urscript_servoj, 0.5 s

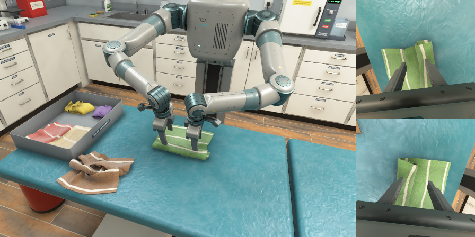R joints 76 21 -94 82 95 -88 -30, 567 -86 63, -34 0 -94, -94 0 34, 70. L joints 67 17 -79 78 85 -99 -29, 571 55 63, -34 0 -94, 94 -1 -34, 54. Torso joints 697. Base. Camera 1355 207 724, -79 -24 -56, -31 95 3
servoj([1.3254, 0.3666, -1.6451, 1.4299, 1.6624, -1.5446, -0.5157]) # right
rq_move(115) # right
servoj([1.1764, 0.2901, -1.3867, 1.3688, 1.4896, -1.7293, -0.5095]) # left
rq_move(148) # left
set_torso([0.697])
set_base([0.000, 0.000, 0.0000])

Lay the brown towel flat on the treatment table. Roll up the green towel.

servoj([1.3047, 0.3469, -1.6653, 1.3732, 1.5334, -1.4439, -0.5434]) # right
rq_move(147) # right
servoj([1.1630, 0.2768, -1.4107, 1.3167, 1.3545, -1.6185, -0.5599]) # left
rq_move(180) # left
set_base([0.000, 0.000, -0.0003])
